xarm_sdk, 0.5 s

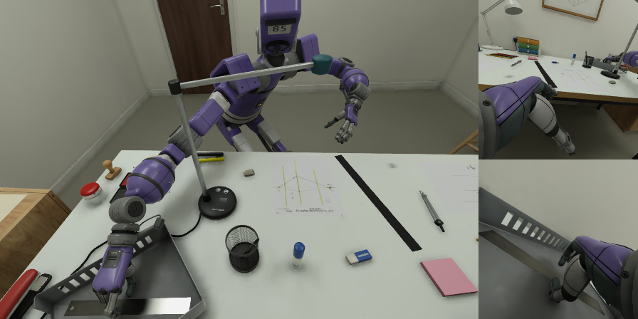R 486 -841 18, 31 -32 -90, 70 -56 44, 18, tips 18 23 108, 17 67 110, 7 45 63, -10 42 56. L 405 92 20, -30 -65 -70, -83 54 -14, 96, tips 15 12 123, 21 -106 124, 4 -106 125, -13 -107 122. Camera 817 -687 602, -62 42 -66, 61 78 -8
right.set_servo_cartesian([485.9, -841.2, 17.9, 153.9, 2.8, 50.0])
right.set_gripper_position(158)
right.move_thumb(18.0, 22.8, 107.6)
right.move_index(17.1, 66.6, 109.9)
right.move_middle(6.6, 44.6, 63.1)
right.move_ring(-10.0, 42.3, 55.6)
left.set_servo_cartesian([405.0, 91.9, 20.0, -168.4, -44.6, -131.0])
left.set_gripper_position(850)
left.move_thumb(15.1, 12.0, 123.1)
left.move_index(21.1, -105.7, 124.2)
left.move_middle(4.0, -106.3, 125.3)
left.move_ring(-12.5, -106.8, 121.6)

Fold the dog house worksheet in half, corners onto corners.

right.set_servo_cartesian([485.8, -841.4, 17.5, 153.8, 2.8, 50.0])
right.set_gripper_position(313)
right.move_thumb(14.9, 11.2, 108.7)
right.move_index(16.0, 77.7, 107.9)
right.move_middle(6.6, 44.4, 69.6)
right.move_ring(-10.0, 40.2, 62.5)
left.set_servo_cartesian([405.1, 91.9, 19.7, -168.5, -44.6, -131.0])
